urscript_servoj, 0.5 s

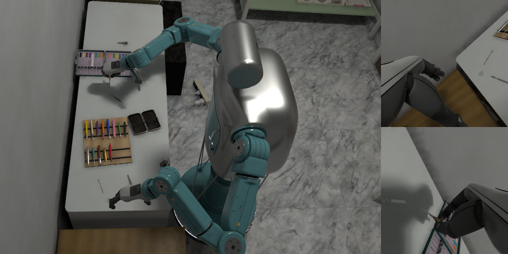R joints 52 55 -55 112 18 -77 42, 557 -336 236, 13 -38 -91, 99 6 12, 0, tips 15 37 125, 16 57 125, 7 44 72. L joints 34 60 -12 131 51 -90 40, 465 322 334, 0 0 -100, -100 0 0, 96, tips 15 12 123, 21 -106 124, 4 -106 125. Torso joints 256. Base. Camera 471 874 1598, -15 -56 -82, -99 9 13
servoj([0.9044, 0.9519, -0.9512, 1.9570, 0.3091, -1.3451, 0.7384]) # right
rq_move(255) # right
set_thumb([0.015, 0.037, 0.125]) # right
set_index([0.016, 0.057, 0.125]) # right
set_middle([0.007, 0.044, 0.072]) # right
servoj([0.5855, 1.0529, -0.2124, 2.2797, 0.8907, -1.5775, 0.7008]) # left
rq_move(0) # left
set_thumb([0.015, 0.012, 0.123]) # left
set_index([0.021, -0.106, 0.124]) # left
set_middle([0.004, -0.106, 0.125]) # left
set_torso([0.256])
set_base([0.000, 0.000, 0.0000])

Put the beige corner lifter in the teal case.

servoj([0.8314, 1.1291, -0.9068, 1.8130, 0.2591, -1.0918, 0.6777]) # right
set_thumb([0.015, 0.039, 0.125]) # right
set_index([0.016, 0.056, 0.125]) # right
servoj([0.5858, 1.0524, -0.2134, 2.2789, 0.8901, -1.5777, 0.7003]) # left
